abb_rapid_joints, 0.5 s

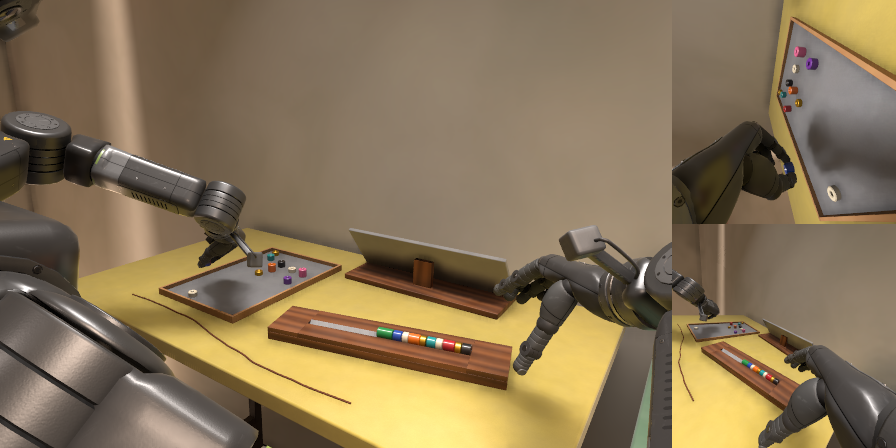R joints 48 53 -9 91 102 -73 -12, 545 -292 134, 1 58 -81, 81 47 35, 96, tips 15 -12 123, 21 106 124, 4 106 125, -13 107 122, -28 104 102. L joints 115 38 -118 97 47 -93 57, 591 336 66, -13 70 -70, -98 -18 0, 6, tips 15 -30 125, 16 -59 126, 7 -44 71, -10 -41 63, -21 -39 57. Torso joints 169. Base. Camera -7 -450 407, 76 59 -27, 61 -79 0
T_ROB_R: MoveAbsJ [47.5,53.0,-9.3,91.2,102.0,-73.1,-11.8], vmax, fine, tool0;
T_ROB_R: g_MoveTo 96.0;
T_ROB_R: Set_thumb [15.0,-12.1,123.1];
T_ROB_R: Set_index [21.1,105.7,124.2];
T_ROB_R: Set_middle [4.0,106.3,125.3];
T_ROB_R: Set_ring [-12.5,106.7,121.6];
T_ROB_R: Set_little [-28.1,104.4,102.2];
T_ROB_L: MoveAbsJ [114.6,38.0,-117.9,96.6,47.0,-92.9,57.2], vmax, fine, tool0;
T_ROB_L: g_MoveTo 6.4;
T_ROB_L: Set_thumb [15.0,-30.2,124.8];
T_ROB_L: Set_index [16.0,-59.0,126.0];
T_ROB_L: Set_middle [6.6,-44.1,70.9];
T_ROB_L: Set_ring [-9.6,-41.0,62.9];
T_ROB_L: Set_little [-21.3,-39.1,57.0];
Set_torso [168.8];
Set_base [0.0,0.0,0.0];

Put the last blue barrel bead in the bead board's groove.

T_ROB_L: MoveAbsJ [111.2,35.1,-103.2,99.3,57.9,-84.2,75.6], vmax, fine, tool0;
T_ROB_L: g_MoveTo 0.0;
T_ROB_L: Set_thumb [15.7,-34.2,123.9];
T_ROB_L: Set_index [16.0,-55.3,124.7];
T_ROB_L: Set_middle [6.6,-44.0,70.7];
T_ROB_L: Set_ring [-9.7,-40.6,63.2];
T_ROB_L: Set_little [-21.0,-39.1,57.5];
Set_base [0.1,0.1,0.0];
